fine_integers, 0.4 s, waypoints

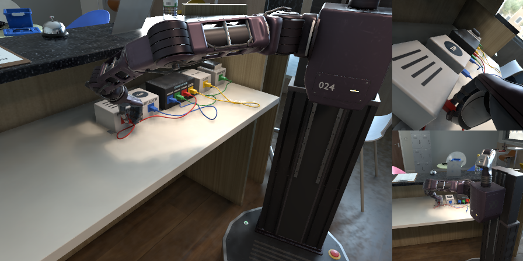R 173 -591 797, -4 -6 -100, -97 23 3, 6, tips 14 28 105, 18 49 107, 3 45 106, -11 40 103, -23 41 92. Base. Camera 859 -68 1257, -80 -33 -51, -40 91 4
17330,-59116,79679,19011,-24061,350,636,1353,2802,10467,1828,4869,10665,332,4528,10586,-1121,4035,10259,-2313,4072,9194,0,0,0

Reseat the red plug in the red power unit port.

17460,-58745,79636,19017,-24083,333,0,1445,4377,9931,1701,3690,10253,363,3983,10324,-1061,3924,10196,-2306,4064,9193,-1,-23,-2
